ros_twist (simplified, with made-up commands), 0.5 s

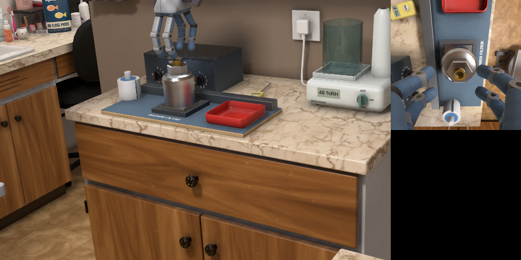R 849 -278 168, 0 0 -100, -100 -2 0, 60, tips 18 -38 146, 18 38 146, -18 38 146, -18 -38 146. Camera -345 -1205 517, 75 56 -35, 57 -82 -8

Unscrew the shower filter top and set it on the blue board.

twist: {linear: {x: -0.011, y: -0.003, z: -0.012}, angular: {x: 0.02, y: 0.00, z: -0.04}}
gripper: {position: 0.058}
thumb: {thumb_x: 0.000, thumb_y: 0.001, thumb_z: 0.000}
index: {index_x: 0.000, index_y: -0.003, index_z: 0.000}
middle: {middle_x: 0.000, middle_y: -0.003, middle_z: 0.000}
ring: {ring_x: 0.000, ring_y: 0.003, ring_z: 0.000}
